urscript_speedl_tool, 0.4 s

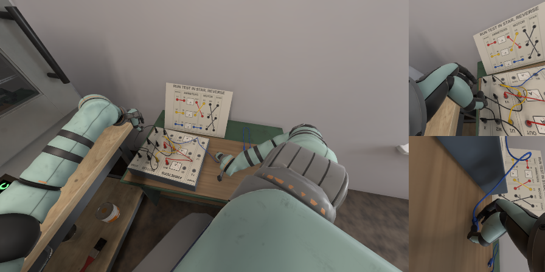R 141 683 410, 38 89 26, -56 0 83, 3, tips 14 27 90, 15 50 92, 6 37 62. L -231 411 401, 30 95 7, 25 0 -97, 11, tips 14 -22 90, 14 -57 92, 6 -36 62. Base. Head -46 46. Camera 699, 4 75 66, 100 -5 0

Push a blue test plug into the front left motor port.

speedl(in_tool([0.000, 0.000, 0.000, 0.00, 0.00, 0.00]), a=5) # right
rq_move(255) # right
set_thumb([0.002, 0.016, -0.009]) # right
set_index([0.005, -0.013, -0.011]) # right
set_middle([0.000, 0.000, -0.007]) # right
speedl(in_tool([0.000, 0.000, 0.000, 0.00, 0.00, 0.00]), a=5) # left
rq_move(219) # left
set_thumb([0.000, 0.000, 0.000]) # left
set_index([0.000, 0.000, 0.000]) # left
set_middle([0.000, 0.000, 0.000]) # left
set_base([0.000, 0.000, 0.000])
set_head([0.00, 0.00])
